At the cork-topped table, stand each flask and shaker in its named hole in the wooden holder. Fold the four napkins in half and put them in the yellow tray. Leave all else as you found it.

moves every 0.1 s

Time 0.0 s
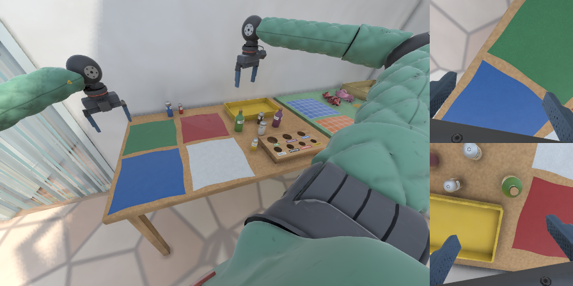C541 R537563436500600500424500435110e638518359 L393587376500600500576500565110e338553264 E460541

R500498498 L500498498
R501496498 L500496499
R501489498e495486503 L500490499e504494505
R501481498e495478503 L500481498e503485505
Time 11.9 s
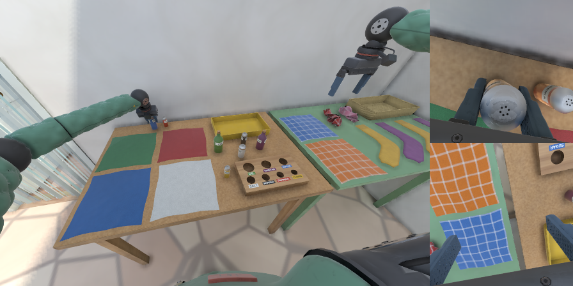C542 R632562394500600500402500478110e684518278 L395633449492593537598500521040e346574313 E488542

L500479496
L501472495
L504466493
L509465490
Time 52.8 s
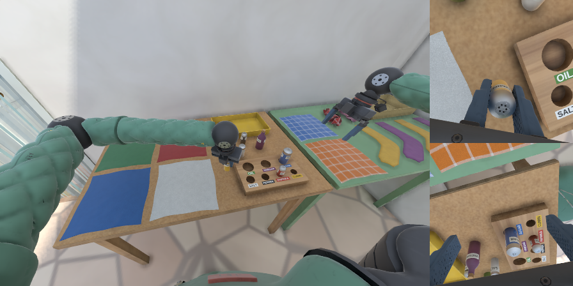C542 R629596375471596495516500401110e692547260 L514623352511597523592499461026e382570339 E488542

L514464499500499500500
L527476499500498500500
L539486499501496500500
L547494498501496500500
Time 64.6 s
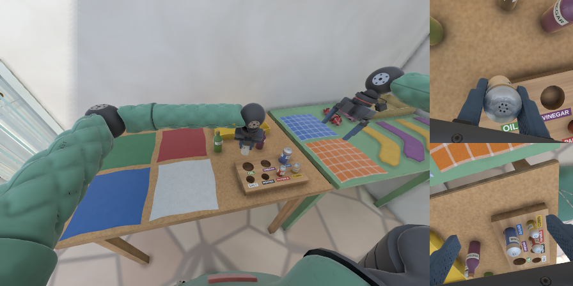C542 R628596375471596495516500401110e691547260 L536619373506597525597499477035e406567348 E488542

L505499455
L504499455
L504499456e511507502
L504501460e514511501
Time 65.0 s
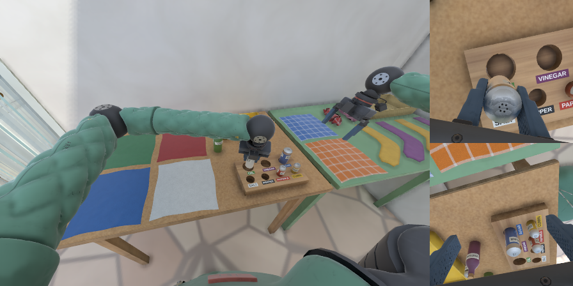C542 R628595375471596495516500401110e691547260 L538619351506596525597499477035e409567349 E488542

L503504467
L502510480
L500516490
L499515497
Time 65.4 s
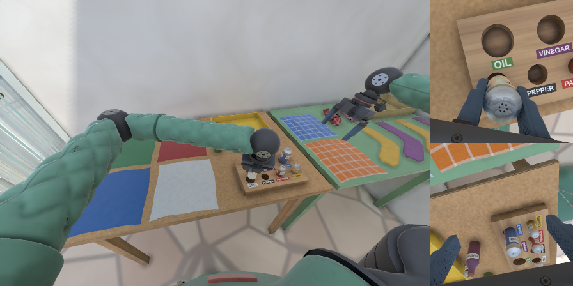C542 R628596375471596495516500401110e691547260 L540625342506597525597500477035e412572349 E488542

L499510499
L499504499
hold
hold
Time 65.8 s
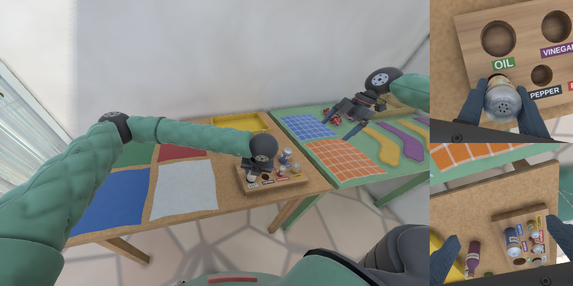C542 R628596375471596495516500401110e691547260 L539628342506597525597499477035e412574349 E488542

hold
L499500499
L498502499
L498502499
L499502499
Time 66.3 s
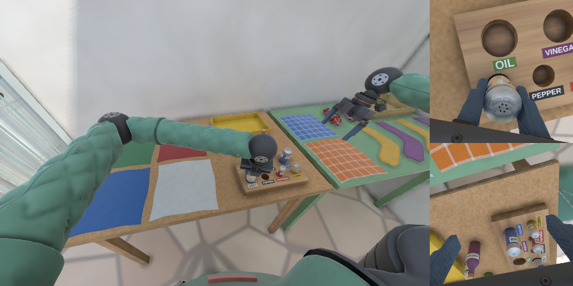C542 R628596375471596495516500401110e691547260 L539629342506597525597499477035e411574349 E488542

L500502499
L500502498
L499502499
L499502499
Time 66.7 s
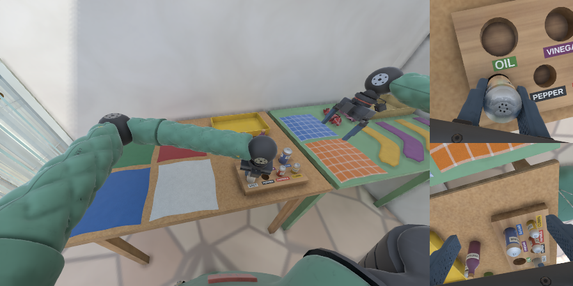C542 R628596375471596495516500401110e691547260 L539630342506597525597499477035e411575349 E488542

L499502499
L499502499
L499502499
L499502498
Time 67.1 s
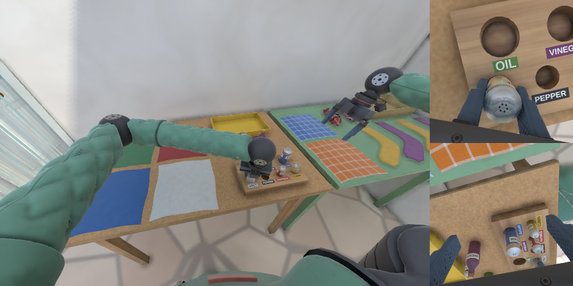C542 R628596375471596495516500401110e691547260 L539632342506597525597499477035e411576348 E488542

L499502498
L499502499
L500502499
L500502499
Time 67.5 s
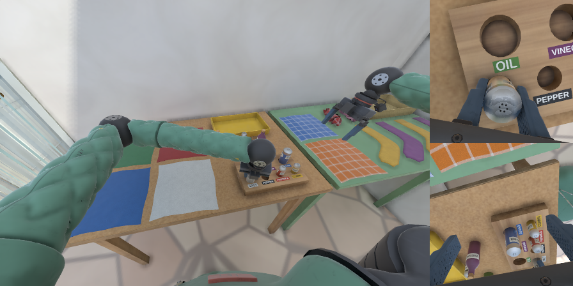C542 R628596375471596495516500401110e691547260 L539634342506597525597499477035e411577348 E488542

L499502499
L499502499
hold
hold
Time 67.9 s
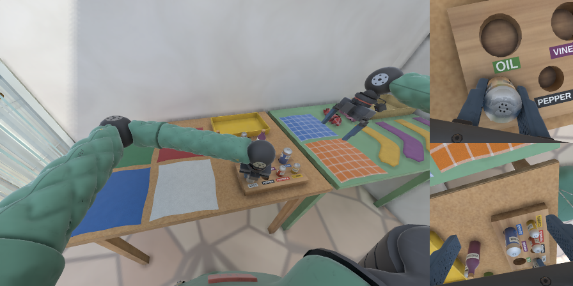C542 R628596375471596495516500401110e691547260 L539635342506597525597500477035e411577348 E488542

L499498499
hold
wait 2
L500499499500500500518
hold
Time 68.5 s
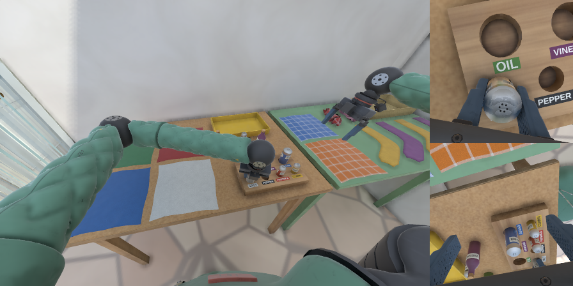C542 R628596375471596495516500401110e691547260 L539635342506597525597500477035e411577348 E488542

hold
hold
hold
hold
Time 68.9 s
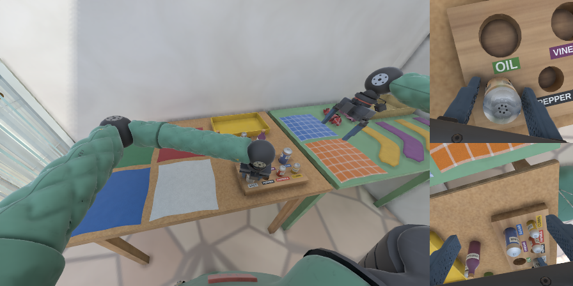C542 R628596375471596495516500401110e691547260 L539635342506597525597500477053e411577348 E488542

L499494498
L499490497
L499483497
L499476498
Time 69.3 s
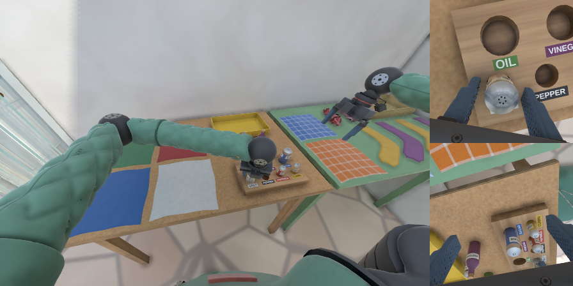C542 R628596375471596495516500401110e691547260 L539630341506597525597499477053e411575348 E488542

L499467498
L499462498
L500462501
L503465507500500500503e504486503
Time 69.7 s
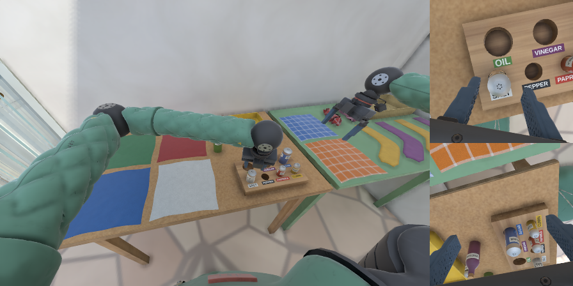C542 R628596375471596495516500401110e691547260 L539615342506597525597499477053e412566350 E488542

L508473518
L511483528499500500505
L514490535
L517494540499500500500
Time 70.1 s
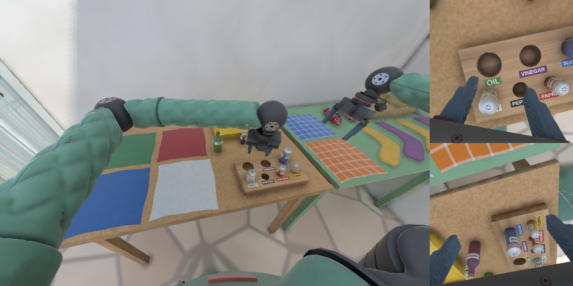C542 R628596375471596495516500401110e691547260 L545608355506597523597499477058e415562351 E488542

L518496542
L517496542500500500505
L517495542500500500500
L517496540499499500500e524503502
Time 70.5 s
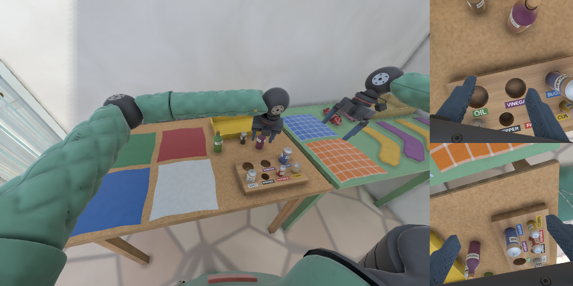C542 R628596375471596495516500401110e691547260 L552607374506597522597499478063e422560352 E488542

L518496541
L517498541500500500505
L515503537
L513509533500500500500
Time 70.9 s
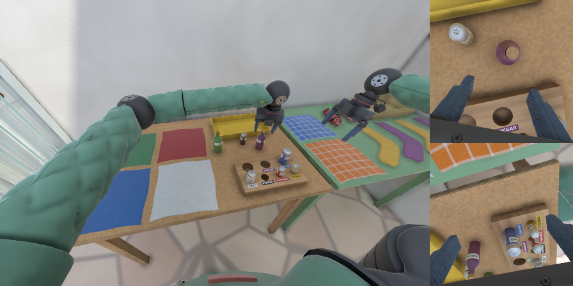C542 R628597375471596495516500401110e691547260 L560609392505598520598500478068e432560353 E488542

L510520525
L506530518
L503535511e514525498
L501535507
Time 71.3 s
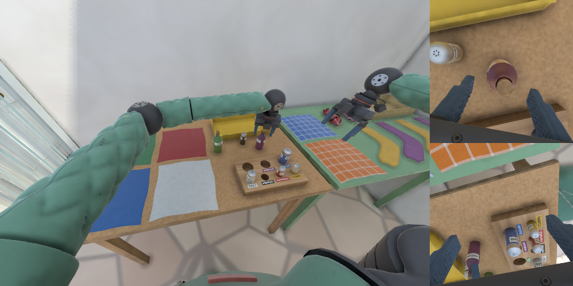C542 R628596375471596495516500401110e691547260 L562622399505598520598500478068e437566352 E488542

L501532505
L501524504
L500517502
L500510501
